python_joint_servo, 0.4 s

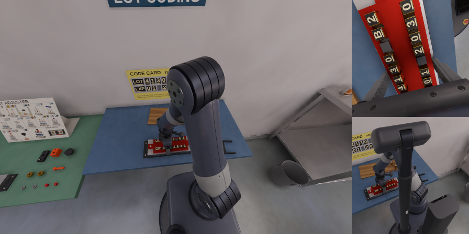R joints -28 34 113 0 32 118, 355 160 42, 0 0 -100, -100 0 0, 92. Torso joints 542. Base. Head -6 50. Camera 17 146 713, 63 -7 -77, -11 -99 0
arm.servo_j([-0.491, 0.593, 1.981, 0.007, 0.564, 2.056])
arm.gripper.move(0.092)
torso.move(0.542)
base.move(0.000, 0.000, 0.000)
head.move(-0.109, 0.879)

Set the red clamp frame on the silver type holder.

arm.servo_j([-0.490, 0.598, 1.982, 0.011, 0.559, 2.052])
arm.gripper.move(0.106)
